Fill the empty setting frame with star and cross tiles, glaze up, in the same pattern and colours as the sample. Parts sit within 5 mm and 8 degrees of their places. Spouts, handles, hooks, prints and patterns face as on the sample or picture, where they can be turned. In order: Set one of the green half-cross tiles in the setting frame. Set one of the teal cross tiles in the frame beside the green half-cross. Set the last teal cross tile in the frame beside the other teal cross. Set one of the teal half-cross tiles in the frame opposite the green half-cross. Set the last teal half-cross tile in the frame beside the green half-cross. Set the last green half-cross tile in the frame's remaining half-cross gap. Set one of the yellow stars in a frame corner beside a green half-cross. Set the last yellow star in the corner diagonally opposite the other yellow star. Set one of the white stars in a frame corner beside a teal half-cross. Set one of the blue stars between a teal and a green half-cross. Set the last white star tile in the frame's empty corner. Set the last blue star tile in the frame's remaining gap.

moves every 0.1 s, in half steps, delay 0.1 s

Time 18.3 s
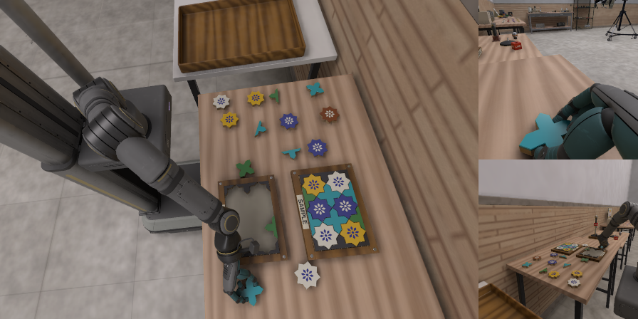C566 R489681232558571459442500419020t513515604i513558605m505537560e430596308

R501454508500502500500
R503442520i500495499m500500497
R504442550500504500500
R504454582500506500500
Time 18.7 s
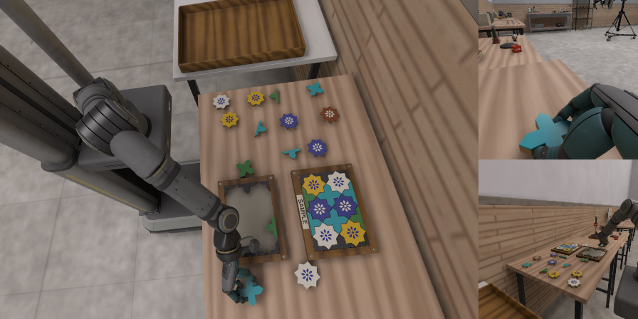C566 R489675233558571459441500419019t513516604i513558605m505537557e429592310

R505472611500508502500
R507486626500510502500t500507499i501492498m500501498
R507496628500510502500t500508499i501491498
R507502624500508500500t500510499i501490498
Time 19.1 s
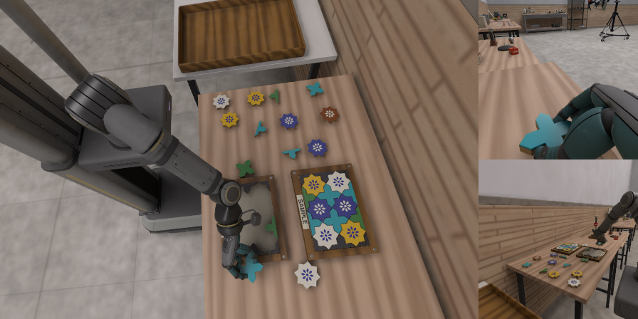C566 R490669249556571456438500421019t513516604i513558605m505537555e429584318

R504506609500508500500t501511498i502489497m500500499
R503512589t501513498i502488497m500500499
R503518560i502487497e511506508
R503522534t501509499i501492498m500500499
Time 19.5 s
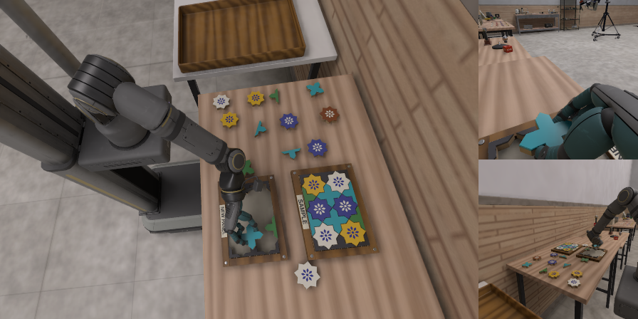C566 R491670268554571454435500424019t513516604i513557605m505538554e431581324

R502518514t500505499i500495499
Rm500500501
hold
hold
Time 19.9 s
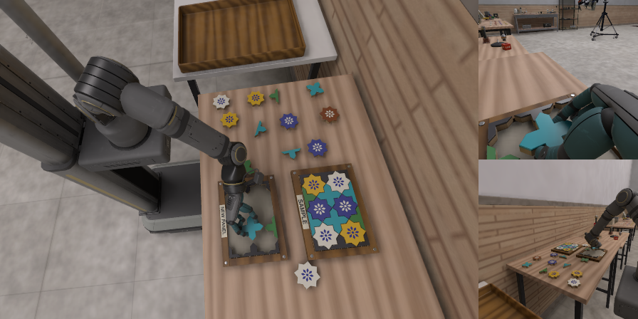C566 R491673272553571454434500425019t512516604i513558605m505538553e432582324

R500500500500502500500
hold
hold
hold
R499500496505500505500
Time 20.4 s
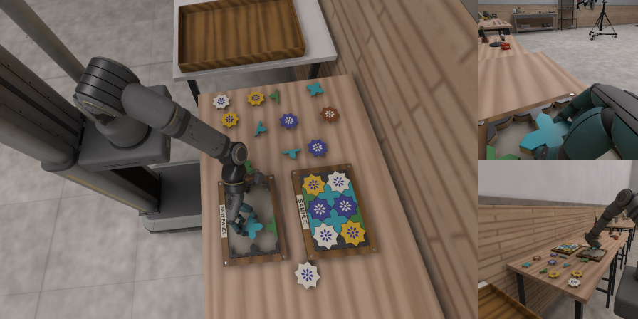C566 R491673273553571453434500425020t512516604i513558605m505538554e432582324

R499504494507502509500
R499512494
R500520498
R500524500
